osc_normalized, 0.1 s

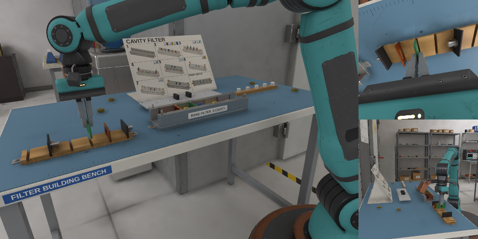R 219 721 68, 0 0 -100, -34 94 0, 4. Camera -412 554 295, 93 -13 -36, -15 -99 -4

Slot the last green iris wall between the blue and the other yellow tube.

[0.046, -0.107, 0.062, 0.000, 0.000, 0.000, 1.00]
